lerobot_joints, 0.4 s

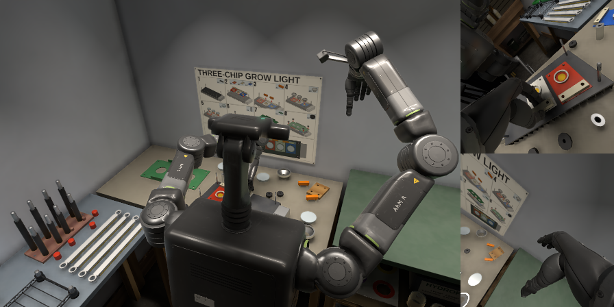R joints 133 29 -74 70 -98 102 -141, 562 -182 466, 0 0 -100, 100 0 0, 96, tips 15 -12 123, 21 106 124, 4 106 125, -13 107 122, -28 104 102. L joints 103 19 -107 57 119 -112 -151, 523 182 65, 0 0 -100, 99 -16 0, 11, tips 15 -33 124, 24 -59 125, 6 -60 125, -10 -43 56, -22 -41 51. Torso joints 189. Base. Camera -407 -222 896, 76 37 -54, 39 -92 -7
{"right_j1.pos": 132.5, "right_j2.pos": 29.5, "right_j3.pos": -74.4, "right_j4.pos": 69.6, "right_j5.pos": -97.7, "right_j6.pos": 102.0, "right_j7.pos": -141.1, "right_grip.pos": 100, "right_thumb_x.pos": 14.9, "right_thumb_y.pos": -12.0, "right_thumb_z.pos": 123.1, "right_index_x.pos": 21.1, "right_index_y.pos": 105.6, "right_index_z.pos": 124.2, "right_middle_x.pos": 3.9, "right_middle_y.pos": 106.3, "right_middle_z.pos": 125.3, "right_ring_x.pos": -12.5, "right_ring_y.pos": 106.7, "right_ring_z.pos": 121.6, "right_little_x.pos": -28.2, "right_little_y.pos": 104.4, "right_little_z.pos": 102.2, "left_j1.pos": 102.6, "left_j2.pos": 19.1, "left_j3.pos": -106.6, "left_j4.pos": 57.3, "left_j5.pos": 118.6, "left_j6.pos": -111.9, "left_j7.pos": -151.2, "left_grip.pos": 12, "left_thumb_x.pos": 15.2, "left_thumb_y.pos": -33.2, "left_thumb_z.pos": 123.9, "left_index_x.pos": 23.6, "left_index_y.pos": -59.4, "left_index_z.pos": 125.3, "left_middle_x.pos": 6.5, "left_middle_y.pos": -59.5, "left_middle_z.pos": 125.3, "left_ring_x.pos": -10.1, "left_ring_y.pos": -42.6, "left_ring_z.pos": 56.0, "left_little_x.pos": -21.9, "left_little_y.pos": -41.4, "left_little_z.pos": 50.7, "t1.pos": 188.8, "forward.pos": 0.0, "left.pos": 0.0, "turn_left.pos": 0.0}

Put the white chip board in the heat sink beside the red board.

{"right_j1.pos": 132.5, "right_j2.pos": 29.5, "right_j3.pos": -74.5, "right_j4.pos": 69.6, "right_j5.pos": -97.7, "right_j6.pos": 102.0, "right_j7.pos": -141.1, "right_grip.pos": 100, "right_thumb_x.pos": 14.9, "right_thumb_y.pos": -12.0, "right_thumb_z.pos": 123.1, "right_index_x.pos": 21.1, "right_index_y.pos": 105.6, "right_index_z.pos": 124.3, "right_middle_x.pos": 3.9, "right_middle_y.pos": 106.3, "right_middle_z.pos": 125.3, "right_ring_x.pos": -12.6, "right_ring_y.pos": 106.7, "right_ring_z.pos": 121.6, "right_little_x.pos": -28.2, "right_little_y.pos": 104.3, "right_little_z.pos": 102.2, "left_j1.pos": 101.8, "left_j2.pos": 18.1, "left_j3.pos": -106.7, "left_j4.pos": 54.6, "left_j5.pos": 118.8, "left_j6.pos": -113.4, "left_j7.pos": -152.5, "left_grip.pos": 0, "left_thumb_x.pos": 17.2, "left_thumb_y.pos": -53.8, "left_thumb_z.pos": 116.6, "left_index_x.pos": 21.7, "left_index_y.pos": -48.1, "left_index_z.pos": 121.2, "left_middle_x.pos": 6.0, "left_middle_y.pos": -49.2, "left_middle_z.pos": 120.7, "left_ring_x.pos": -10.6, "left_ring_y.pos": -42.1, "left_ring_z.pos": 56.6, "left_little_x.pos": -21.5, "left_little_y.pos": -41.4, "left_little_z.pos": 50.7, "t1.pos": 188.8, "forward.pos": -0.1, "left.pos": 0.1, "turn_left.pos": 0.0}
